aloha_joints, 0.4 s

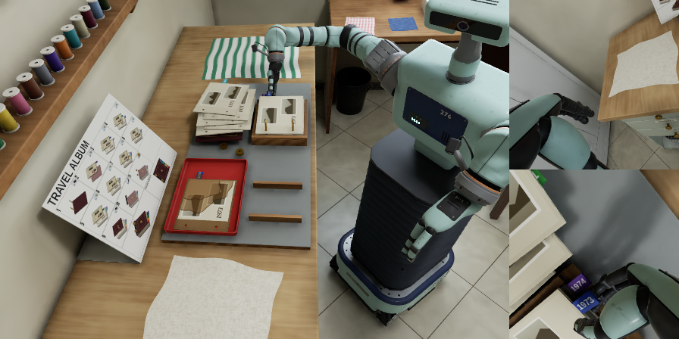R joints -37 62 54 103 -99 103 -99, 290 -520 979, 63 75 -22, -14 -17 -98, 18, tips 13 24 105, 20 54 105, 5 54 105. L joints 103 83 -56 107 123 -109 85, 497 259 1205, 0 0 -100, -100 0 0, 81, tips 13 10 103, 18 -89 104, 3 -90 105. Torso joints 224. Base. Camera 903 391 1798, -32 -58 -75, -82 56 -8
[1.806, 1.451, -0.978, 1.873, 2.146, -1.897, 1.478, 1.00, 0.013, 0.010, 0.103, 0.018, -0.089, 0.104, 0.003, -0.090, 0.105, -0.648, 1.079, 0.940, 1.794, -1.722, 1.802, -1.732, 0.22, 0.013, 0.024, 0.105, 0.020, 0.054, 0.105, 0.005, 0.054, 0.105, 0.224, 0.000, 0.000, 0.000]

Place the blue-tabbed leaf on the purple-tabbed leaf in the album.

[1.807, 1.451, -0.978, 1.872, 2.147, -1.898, 1.479, 1.00, 0.013, 0.010, 0.103, 0.018, -0.089, 0.104, 0.003, -0.090, 0.105, -0.663, 1.059, 0.927, 1.664, -1.713, 1.847, -1.900, 0.21, 0.013, 0.024, 0.104, 0.019, 0.053, 0.105, 0.005, 0.054, 0.105, 0.223, 0.000, 0.000, 0.000]
